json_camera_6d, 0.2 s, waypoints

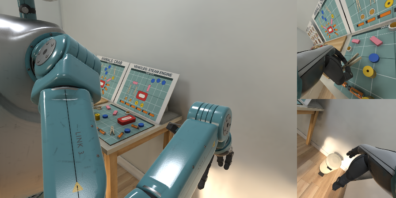R 172 198 522, -4 94 34, 71 -21 67, 96, tips 15 -12 123, 21 106 124, 4 106 125. L -329 59 1116, -5 94 35, 7 35 -93, 2, tips 18 -34 106, 18 -58 108, 6 -44 65. Base. Camera 1242, 4 -94 -34
{"right": {"position": [0.172, 0.198, 0.522], "rotation": [-0.703, -0.272, 0.658, 0.710, -0.214, 0.671], "gripper": 0.096, "thumb": [0.015, -0.012, 0.123], "index": [0.021, 0.106, 0.124], "middle": [0.004, 0.106, 0.125]}, "left": {"position": [-0.329, 0.059, 1.116], "rotation": [0.996, 0.021, 0.083, 0.070, 0.348, -0.935], "gripper": 0.002, "thumb": [0.018, -0.034, 0.106], "index": [0.018, -0.058, 0.108], "middle": [0.006, -0.044, 0.065]}, "base": [0.000, 0.000, 0.000]}

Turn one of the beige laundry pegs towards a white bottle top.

{"right": {"position": [0.173, 0.198, 0.523], "rotation": [-0.703, -0.272, 0.657, 0.710, -0.212, 0.672], "gripper": 0.096, "thumb": [0.015, -0.012, 0.123], "index": [0.021, 0.106, 0.124], "middle": [0.004, 0.106, 0.125]}, "left": {"position": [-0.319, 0.052, 1.134], "rotation": [0.685, 0.279, -0.673, -0.727, 0.200, -0.657], "gripper": 0.000, "thumb": [0.019, -0.038, 0.104], "index": [0.019, -0.053, 0.105], "middle": [0.006, -0.045, 0.063]}, "base": [0.000, 0.000, 0.000]}
